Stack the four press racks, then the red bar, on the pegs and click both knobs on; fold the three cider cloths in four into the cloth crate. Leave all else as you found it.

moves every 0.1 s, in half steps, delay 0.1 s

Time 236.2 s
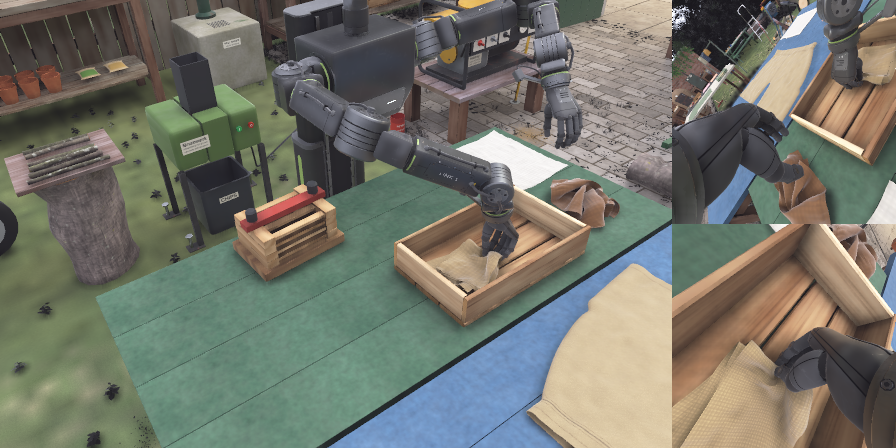C537 R578711489465591477576542550000t515540601i519551606m505546604r489543602l477544592e509634495 L623666537500600500480500598044t512489605i517433605m503433606r489432602l477430592e629617634

R498498502
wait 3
Rt506537469i497470483m499487493
Rt502522487i498480491m499493497r500503500l500503500
Rt498499501i499493498m499500500r500506500l500506500
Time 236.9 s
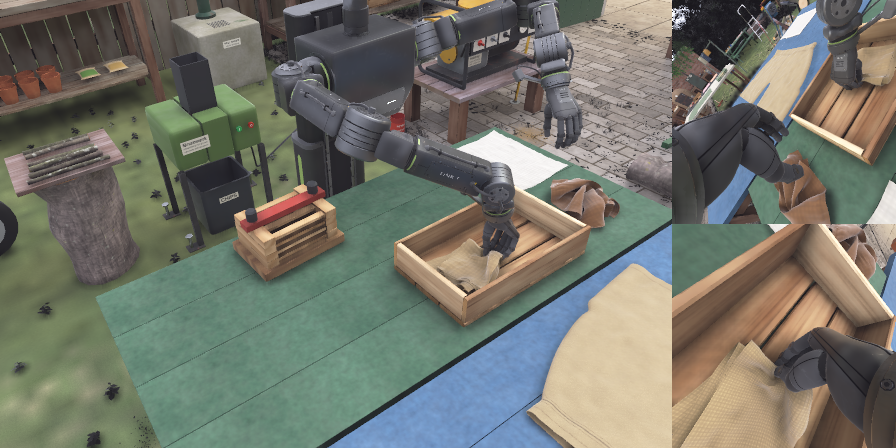C537 R578711489465591477576542550000t516540601i519551606m506546604r489543602l477545592e509633495 L623666537500600500480500598044t512489605i517433605m503433606r489432602l477430592e629617634

Rt497490503i499498499m498503501r500507500
Rt497488503i499498499m499503501l500505500
Rt497488503m499503501r500502500l500502500
Rt499492501i500503500m499504500r500504500l500504500
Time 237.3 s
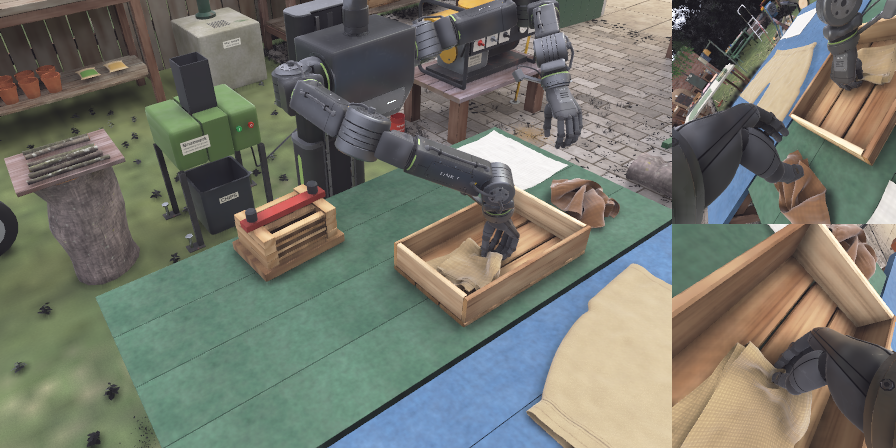C537 R578711489465591477576542550007t512529604i518549605m504549605r489550602l477551592e509633495 L623666537500600500480500598044t512489605i517433605m503433606r489432602l477430592e629617634

Rt500497500i500503500r500503500
Rm500502500
hold
R498498502t500497500i500504500m500504500r500504500l500504500
R500496502m500503500
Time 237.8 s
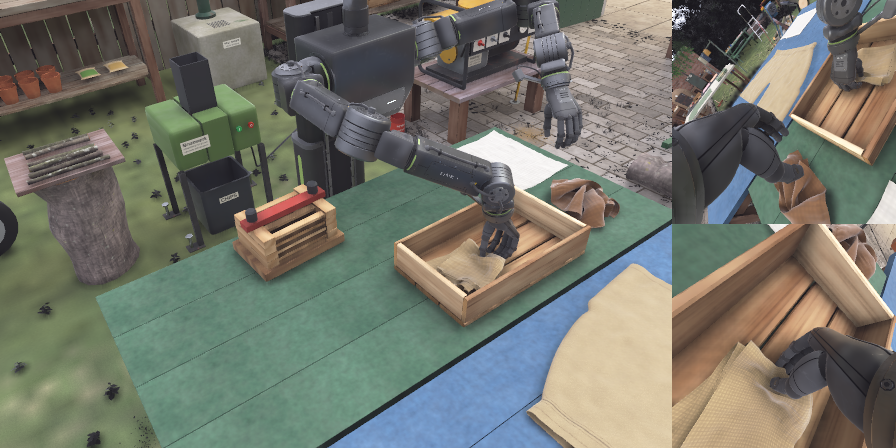C537 R578711489465591477576542550013t512526604i518552605m503553605r489553602l477554592e509633495 L623666537500600500480500598044t512489605i517433605m503433606r489432602l477430592e629617634

R500494502t500495500i500505500m500505500r500505500l500505500
R500492502t500495500i500505500m500504500r500505500l500505500
R500492502t501495500i500505500m500504500
R500492504t500494500i500506500m500505500r500505500l500505500
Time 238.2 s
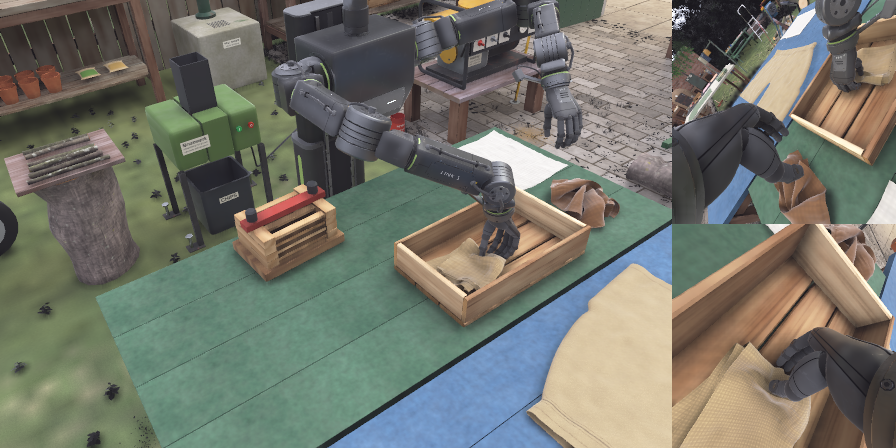C537 R579710489465591477576542550024t512521605i518558605m503558605r489559602l477560592e509633495 L623666537500600500480500598044t512489605i517433605m503433606r489432602l477430592e629617634

R500492504
R500492504t500497500
hold
hold
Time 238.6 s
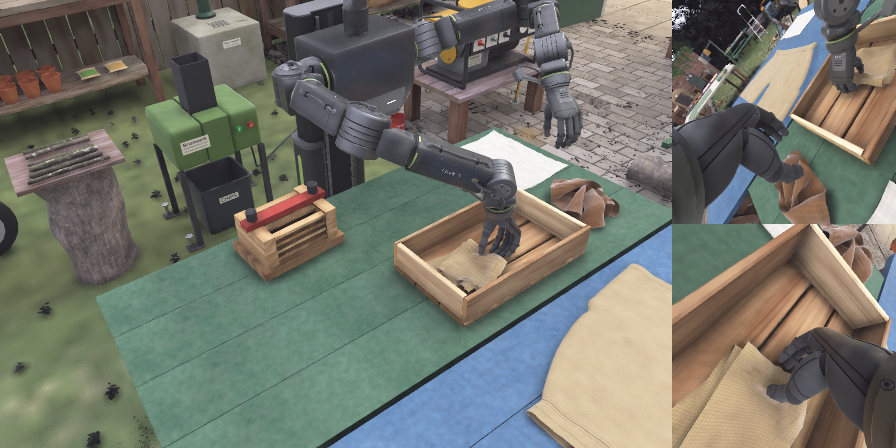C537 R579709490465591477576542550033t512516605i518563605m503562605r489563602l476564592e510632496 L623666537500600500480500598044t512489605i517433605m503433606r489432602l477430592e629617634

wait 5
R496498500
hold
hold
hold
R502496504
R508492506500500498500
R514484511502500496500
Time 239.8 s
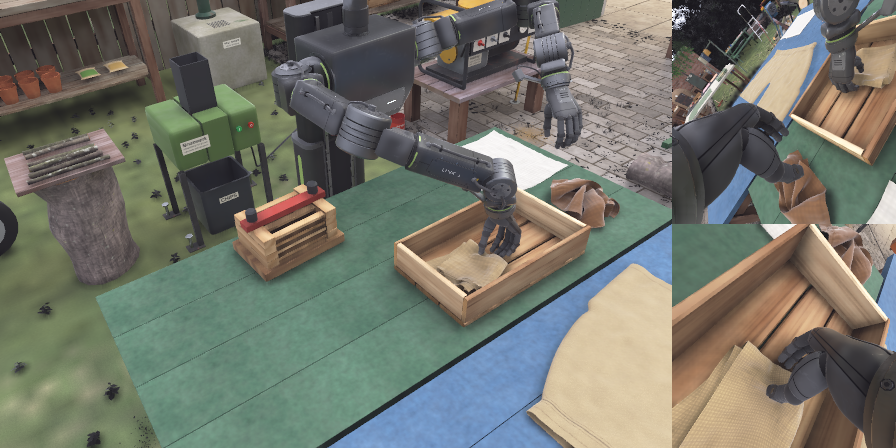C537 R580709490465591477576542550034t512516605i518563605m503562605r489563602l476564592e510632496 L623666537500600500480500598044t512489605i517433605m503433606r489432602l477430592e629617634

R515476513502500494500
R512470511504500494500
R508464508504504492500
R502456504504510490500
